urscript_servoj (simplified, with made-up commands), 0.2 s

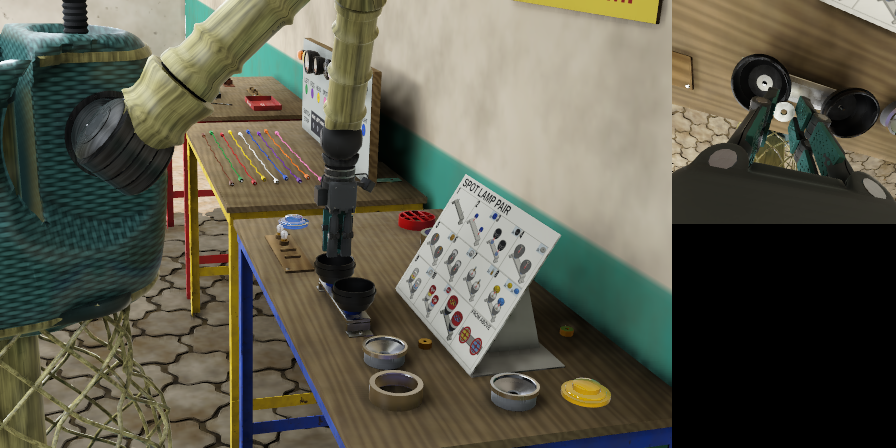R joints 140 13 24 131 -61 -28 81, 541 -105 135, 0 2 -100, -22 -98 -2, 25. Torso joints 714. Base. Camera -313 -1633 751, 46 83 -31, 88 -48 3
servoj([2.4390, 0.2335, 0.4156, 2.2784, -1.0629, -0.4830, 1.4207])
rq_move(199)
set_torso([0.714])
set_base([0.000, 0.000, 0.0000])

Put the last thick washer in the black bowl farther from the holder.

servoj([2.4761, 0.3235, 0.3214, 2.3132, -1.1184, -0.4921, 1.3572])
rq_move(205)
set_torso([0.713])
set_base([0.000, 0.000, 0.0002])
